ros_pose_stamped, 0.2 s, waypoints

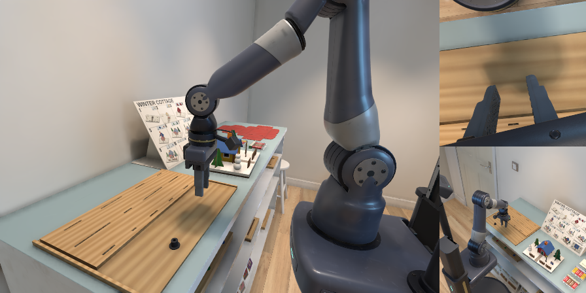R 415 55 88, 1 -1 -100, -3 100 -1, 34. Base. Camera 244 523 356, 25 -92 -30, -96 -27 3
pose: {position: {x: 0.4147, y: 0.0552, z: 0.0878}, orientation: {x: -0.017, y: 1.000, z: -0.005, w: 0.004}}
gripper: {position: 0.0335}
base: {forward: 0.0000, left: 0.0000, turn_left: 0.000}

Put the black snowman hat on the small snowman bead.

pose: {position: {x: 0.4217, y: 0.1073, z: 0.0756}, orientation: {x: -0.017, y: 1.000, z: -0.001, w: 0.003}}
base: {forward: 0.0001, left: 0.0002, turn_left: 0.000}
